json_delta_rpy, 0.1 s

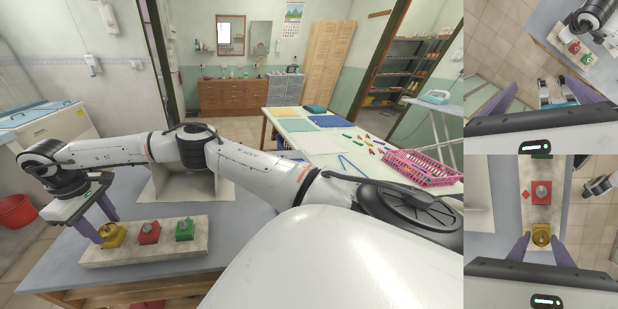R 572 -38 98, 0 0 -100, -59 81 0, 55. L 426 112 391, 0 0 -100, 0 -100 0, 128. Base. Head -52 34. Camera 125 -69 538, 51 -65 -57, -78 -62 0

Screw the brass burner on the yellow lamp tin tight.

{"right": {"grip": 0.30}}
